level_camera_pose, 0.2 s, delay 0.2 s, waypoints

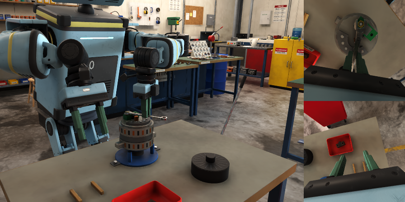R -146 253 604, 28 89 -36, -78 0 -62, 51. L -19 301 903, 0 100 4, 43 -4 90, 13. Base. Camera 485, 0 27 96, 100 -1 0
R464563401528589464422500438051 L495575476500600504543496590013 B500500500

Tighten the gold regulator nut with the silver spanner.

R463564400528589465422500438051 L493575471499600500551501586000
